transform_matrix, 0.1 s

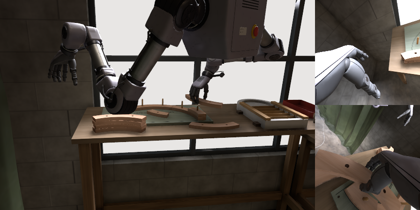R 296 -342 123, -1 0 -100, 18 98 0, 44, tips 15 16 124, 23 75 126, 5 75 125, -13 75 121, -33 69 109. L 529 328 291, 0 0 -100, -100 0 0, 96, tips 15 12 123, 26 -105 124, 5 -106 125, -16 -106 122, -40 -102 103. Base. Camera -442 812 493, 65 -70 -29, -73 -68 1
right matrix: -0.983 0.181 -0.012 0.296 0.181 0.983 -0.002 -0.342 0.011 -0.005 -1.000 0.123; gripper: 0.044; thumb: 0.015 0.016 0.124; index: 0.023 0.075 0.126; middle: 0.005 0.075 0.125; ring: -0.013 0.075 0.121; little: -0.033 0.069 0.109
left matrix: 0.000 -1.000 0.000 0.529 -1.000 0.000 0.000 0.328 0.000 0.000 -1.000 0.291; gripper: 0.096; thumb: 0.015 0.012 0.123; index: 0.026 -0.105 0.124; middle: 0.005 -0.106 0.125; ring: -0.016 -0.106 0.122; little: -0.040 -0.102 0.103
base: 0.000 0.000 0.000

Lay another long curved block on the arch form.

right matrix: -0.850 0.526 -0.001 0.338 0.526 0.850 -0.003 -0.347 -0.001 -0.003 -1.000 0.123; gripper: 0.029; thumb: 0.016 0.033 0.122; index: 0.022 0.065 0.124; middle: 0.005 0.070 0.124; ring: -0.013 0.073 0.121
